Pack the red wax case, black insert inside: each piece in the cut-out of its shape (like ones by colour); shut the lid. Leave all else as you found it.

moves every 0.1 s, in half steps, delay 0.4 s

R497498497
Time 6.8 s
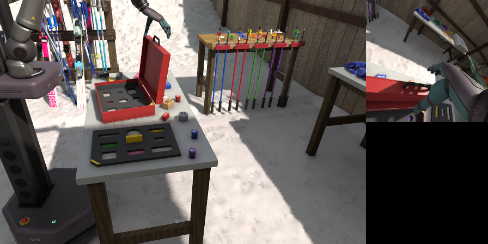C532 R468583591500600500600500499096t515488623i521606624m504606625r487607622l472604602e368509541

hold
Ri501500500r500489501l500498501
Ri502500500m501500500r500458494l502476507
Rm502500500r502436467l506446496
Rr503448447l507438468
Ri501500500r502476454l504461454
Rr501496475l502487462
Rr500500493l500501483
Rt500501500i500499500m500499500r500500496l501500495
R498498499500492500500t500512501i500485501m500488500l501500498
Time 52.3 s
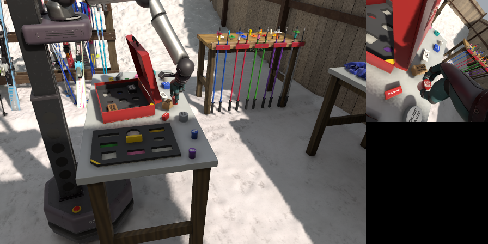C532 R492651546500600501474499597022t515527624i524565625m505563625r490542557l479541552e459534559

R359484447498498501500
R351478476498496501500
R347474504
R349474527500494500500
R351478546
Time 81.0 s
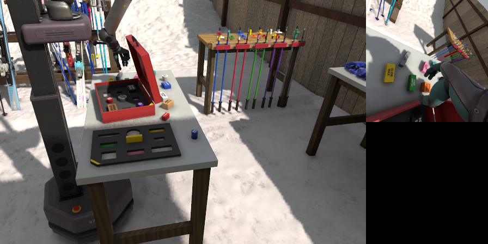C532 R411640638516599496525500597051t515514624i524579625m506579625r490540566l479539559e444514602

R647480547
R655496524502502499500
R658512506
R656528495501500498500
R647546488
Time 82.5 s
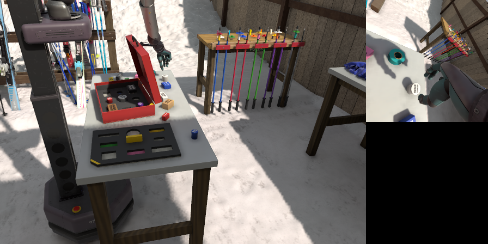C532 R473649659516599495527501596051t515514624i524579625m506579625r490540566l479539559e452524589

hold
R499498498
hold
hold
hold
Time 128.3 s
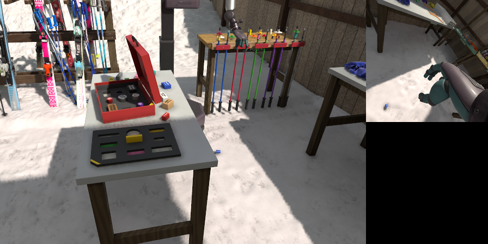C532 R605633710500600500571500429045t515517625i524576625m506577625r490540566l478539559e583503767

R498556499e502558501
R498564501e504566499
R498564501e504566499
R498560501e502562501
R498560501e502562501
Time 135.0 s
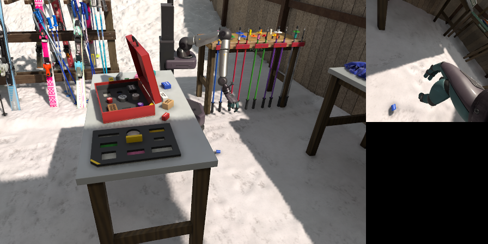C532 R605753710500600500571500429045t515517625i524576625m506577625r490540566l478539559e584623767

R498556499e499558502
R498560499e500562500
R499560502e500562500
R500562500e500562500
R500562500e502564501
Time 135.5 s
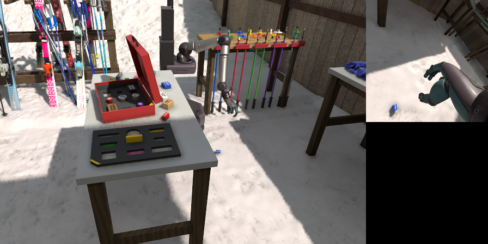C532 R605763710500600500571500429045t515517625i524576625m506577625r490540566l478539559e584634767

R500558500e500560500
R498556499e500558500
R499554502e500556500
R498556501e500556500
R499556502e500558500
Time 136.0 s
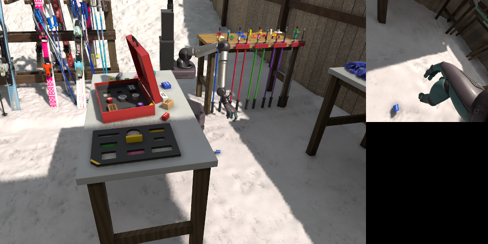C532 R605776710500600500571500429045t515517625i524576625m506577625r490540566l478539559e584646767

R500560500e502562501
R500554500e500558500
R500554500e499556502
R498554499e499558502
R498560499e500562500
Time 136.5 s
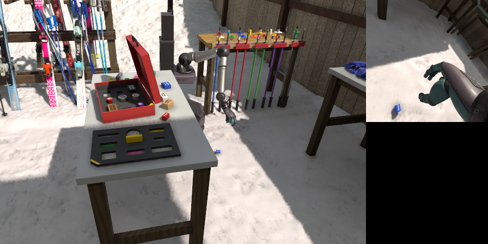C532 R605785710500600500571500429045t515517625i524576625m506577625r490540566l478539559e584657767

R500562500e500562500
R500562500e500562500
R500560500e500562500
R499558502e500560500
R499556502e500558500
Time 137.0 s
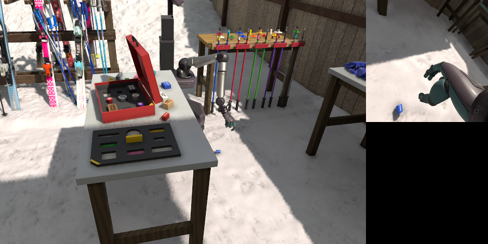C532 R605797710500600500571500429045t515517625i524576625m506577625r490540566l478539559e584668767

R499558502e500560500
R500558500e500560500
R498558499e500560500
R498558499e500560500
R498558499e500560500
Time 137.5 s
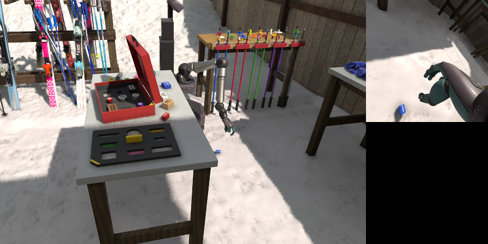C532 R605809710500600500571500429045t515517625i524576625m506577625r490540566l478539559e584679767

R500560500e500562500
R500558500e500560500
R500552500e498554501
R500544500e496546501
R500534500e498538501
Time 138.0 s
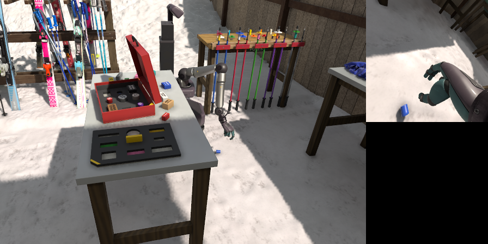C532 R605820710500600500571500429045t515517625i524576625m506577625r490540566l478539559e584690767

R500526500e498528501
hold
hold
hold
hold
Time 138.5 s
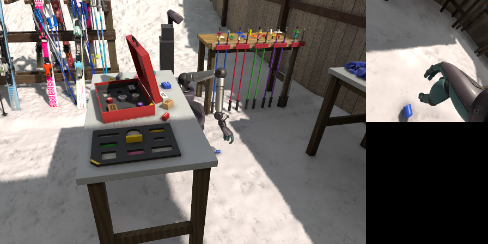C532 R605830710500600500571500429045t515517625i524576625m506577625r490540566l478539559e583700767

hold
R495508503499508502500t500498500i500502500m500501500
R490514505499518504500
R485524508498530506500
R482532511496540507500
R478536510496546507500
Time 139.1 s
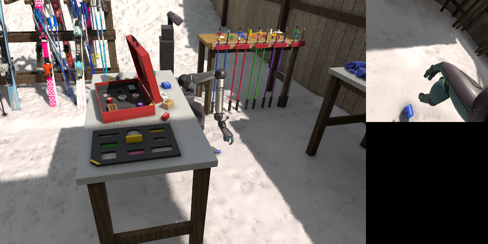C532 R605832710500600500571500429045t515517625i524576625m506577625r490540566l478539559e583702767

R478540512496548507500
R476538512495550509500
R477540514495550509500
R477540514495550509500
R478540512495550509500
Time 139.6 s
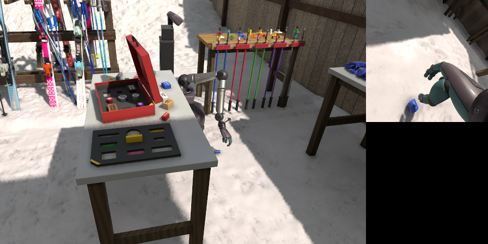C532 R602836711497600499557501418048t515515625i524578625m506578625r490540566l478539559e588707775

R478540512495550509500
R478538512497550510500
R480534511498544508500
R483526508498536506500
R490518507
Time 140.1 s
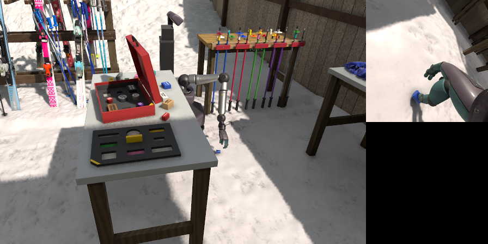C532 R597845714490599499524501403048t515515625i524578625m506578625r490540566l478539559e595719789

R493510504499512504500
R498504501
hold
hold
hold
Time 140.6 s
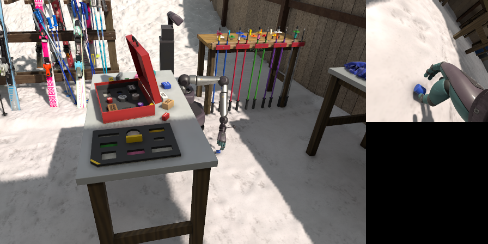C532 R593850716486599501499501400048t515515625i524578625m506578625r490540566l478539559e597730799

hold
hold
hold
R501500498
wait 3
R498500499499500489500t500501500
R494502500499500481500t500507499i500497500m500497499
R487506501501502469500t500503500m500497500
R484508499501502461500t500508499i500496500m500496499
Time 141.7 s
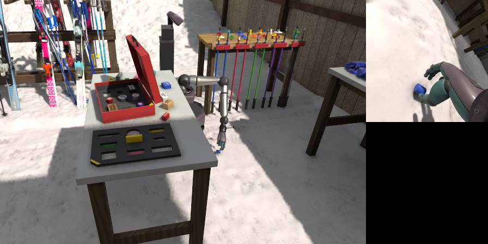C532 R593851715485599501498500400048t515515625i524578625m506578625r490540566l478539559e597732799

R480510498503502453500t500499500i500499500m500501500
R479510500502502451500m500501500
R477510500502502449500e477484393
R479510500500500448500
R479510500502500449500m500499500
